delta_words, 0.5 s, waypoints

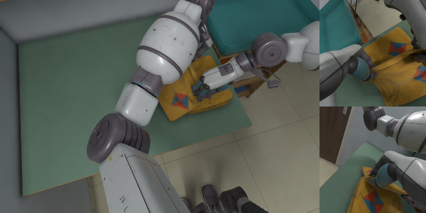R 169 624 299, -25 96 -9, -94 -26 -22, 0, tips 21 47 153, 29 66 155, 6 65 155. L 120 623 464, -43 89 -15, -81 -46 -36, 0, tips 22 -47 154, 30 -68 155, 6 -65 155. Base. Camera 721, 2 93 38, 100 -2 0

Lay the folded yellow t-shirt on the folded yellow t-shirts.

R right 76 down 19 away 27 tipnear 2 tipleft 6t503527489i500481492m501490495 L right 76 down 18 away 27 tipnear 1 tipleft 3t503472489i499518492m501508496 B500500500
